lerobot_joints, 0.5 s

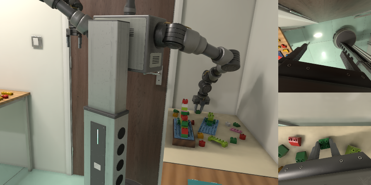R joints 71 39 -108 83 -40 -12 -87, 573 -275 21, 25 19 -95, 60 -80 0, 30. L joints 44 140 -39 139 -72 33 110, 140 545 426, 0 0 -100, 0 -100 0, 110. Torso joints 799. Base. Camera -896 -687 496, 82 52 -24, 55 -84 6
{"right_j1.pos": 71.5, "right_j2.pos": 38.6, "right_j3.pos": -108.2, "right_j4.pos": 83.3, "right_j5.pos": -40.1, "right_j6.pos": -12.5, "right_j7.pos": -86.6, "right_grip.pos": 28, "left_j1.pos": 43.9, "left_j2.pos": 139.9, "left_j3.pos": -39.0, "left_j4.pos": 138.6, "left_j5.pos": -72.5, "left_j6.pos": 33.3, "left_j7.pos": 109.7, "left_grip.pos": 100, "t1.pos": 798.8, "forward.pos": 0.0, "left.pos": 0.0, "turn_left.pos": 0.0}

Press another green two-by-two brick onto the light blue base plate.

{"right_j1.pos": 76.9, "right_j2.pos": 46.6, "right_j3.pos": -108.4, "right_j4.pos": 100.1, "right_j5.pos": -45.6, "right_j6.pos": -20.5, "right_j7.pos": -76.4, "right_grip.pos": 0, "left_j1.pos": 44.1, "left_j2.pos": 140.0, "left_j3.pos": -39.1, "left_j4.pos": 138.9, "left_j5.pos": -72.4, "left_j6.pos": 33.3, "left_j7.pos": 109.8, "left_grip.pos": 100, "t1.pos": 799.5, "forward.pos": 0.1, "left.pos": 0.0, "turn_left.pos": 0.0}
